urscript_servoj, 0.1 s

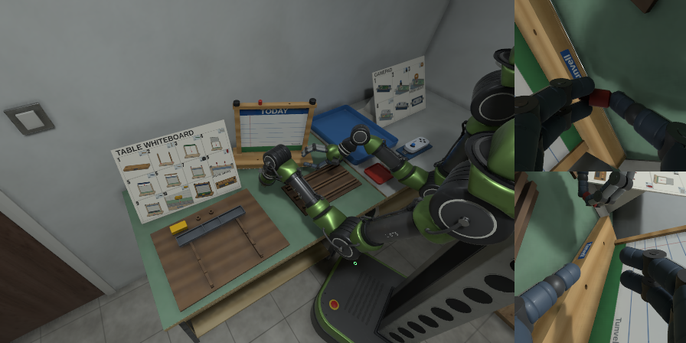R joints -4 -9 123 24 -88 -18, 541 -78 103, 79 54 -28, 35 -3 94, 34, tips 0 -26 146, 12 25 146, -12 25 147. L joints -9 18 97 -4 -100 -68, 632 59 63, 35 -61 -71, 0 76 -65, 12, tips 0 16 144, 12 -14 146, -12 -14 146. Torso joints 539. Base. Camera 233 686 874, 41 -55 -73, -80 -61 1
servoj([-0.0642, -0.1538, 2.1515, 0.4240, -1.5343, -0.3183]) # right
rq_move(186) # right
set_thumb([0.000, -0.026, 0.146]) # right
set_index([0.012, 0.025, 0.146]) # right
set_middle([-0.012, 0.025, 0.147]) # right
servoj([-0.1657, 0.3198, 1.6911, -0.0651, -1.7485, -1.1916]) # left
rq_move(230) # left
set_thumb([0.000, 0.016, 0.144]) # left
set_index([0.012, -0.014, 0.146]) # left
set_middle([-0.012, -0.014, 0.146]) # left
set_torso([0.539])
set_base([0.000, 0.000, 0.0000])

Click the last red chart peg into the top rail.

rq_move(185) # right
set_thumb([0.000, -0.027, 0.146]) # right
set_index([0.012, 0.024, 0.146]) # right
set_middle([-0.012, 0.025, 0.146]) # right
servoj([-0.1249, 0.2787, 1.7137, 0.1081, -1.7272, -1.0512]) # left
rq_move(255) # left
set_thumb([0.000, 0.010, 0.142]) # left
set_index([0.012, -0.008, 0.145]) # left
set_middle([-0.012, -0.008, 0.145]) # left
set_base([0.000, 0.000, -0.0003])
